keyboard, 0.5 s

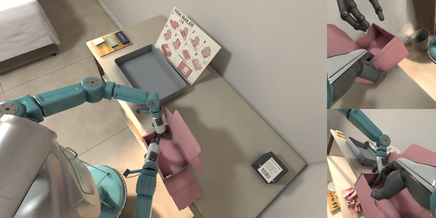R 15 849 218, -4 91 42, 35 -38 85, 56, tips 15 11 124, 21 82 126, 4 82 125. L 50 947 334, -1 100 4, -48 -4 88, 3, tips 15 -46 123, 21 -64 124, 4 -65 123. Base. Camera 1767, 8 89 45, 100 -9 0

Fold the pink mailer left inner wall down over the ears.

R> a24 f21 w25 k4 q1 l13 L> x3
